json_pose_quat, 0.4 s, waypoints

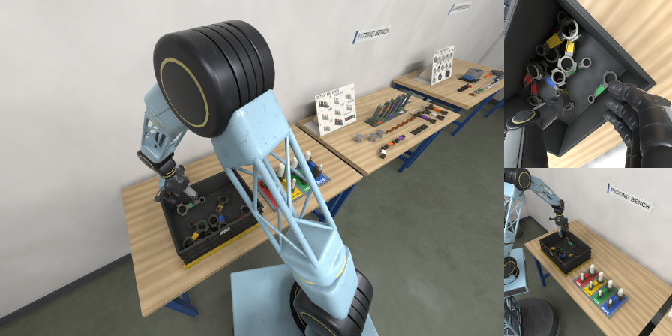R 520 416 974, 4 -7 -100, 50 86 -4, 64, tips 0 -45 176, 30 42 178, 0 43 178, -30 43 178. Base. Camera 19 192 1668, 67 -10 -73, -15 -99 0
{"arm": {"position": [0.520, 0.416, 0.974], "rotation": [0.029, 0.259, 0.965, -0.029], "gripper": 0.064, "thumb": [0.000, -0.045, 0.176], "index": [0.030, 0.042, 0.178], "middle": [0.000, 0.043, 0.178], "ring": [-0.030, 0.043, 0.178]}, "base": [0.000, 0.000, 0.000]}

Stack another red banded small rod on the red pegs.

{"arm": {"position": [0.527, 0.427, 0.958], "rotation": [0.007, 0.521, 0.854, 0.006], "index": [0.030, 0.043, 0.178]}, "base": [0.000, 0.000, -0.001]}
